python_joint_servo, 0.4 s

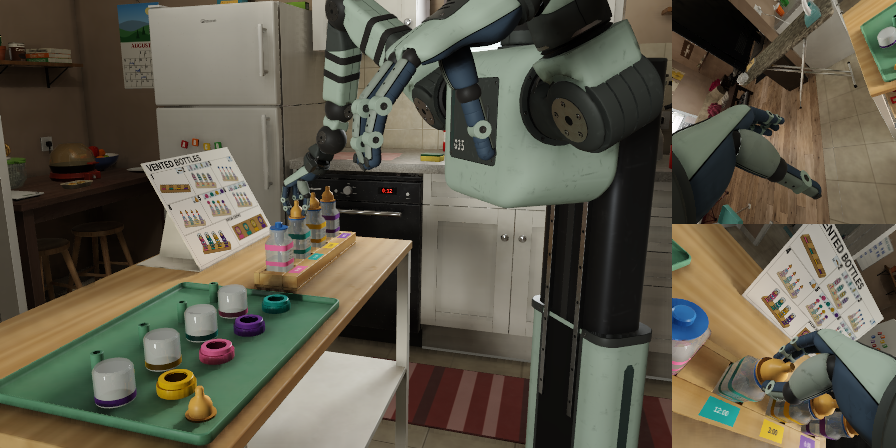R joints 148 37 -59 120 -22 23 -16, 288 -572 149, -1 0 -100, 68 -74 -1, 26, tips 13 19 104, 20 58 106, 6 57 105, -8 34 55. L joints 153 -8 -77 119 -69 -18 -22, 386 407 395, 0 0 -100, -100 0 0, 81, tips 13 10 103, 18 -89 104, 3 -90 105, -11 -90 102. Torso joints 792. Base. Camera 571 820 442, -26 -94 -23, -96 27 -1
right.servo_j([2.575, 0.653, -1.036, 2.096, -0.379, 0.395, -0.284])
right.gripper.move(0.026)
right.move_thumb(0.013, 0.019, 0.104)
right.move_index(0.020, 0.058, 0.106)
right.move_middle(0.006, 0.057, 0.105)
right.move_ring(-0.008, 0.034, 0.055)
left.servo_j([2.668, -0.133, -1.338, 2.076, -1.205, -0.310, -0.376])
left.gripper.move(0.081)
left.move_thumb(0.013, 0.010, 0.103)
left.move_index(0.018, -0.089, 0.104)
left.move_middle(0.003, -0.090, 0.105)
left.move_ring(-0.011, -0.090, 0.102)
torso.move(0.792)
base.move(0.000, 0.000, 0.000)

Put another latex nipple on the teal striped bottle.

right.servo_j([2.574, 0.652, -1.033, 2.096, -0.373, 0.394, -0.275])
right.gripper.move(0.030)
right.move_thumb(0.012, 0.018, 0.105)
right.move_index(0.020, 0.059, 0.106)
right.move_middle(0.006, 0.059, 0.105)
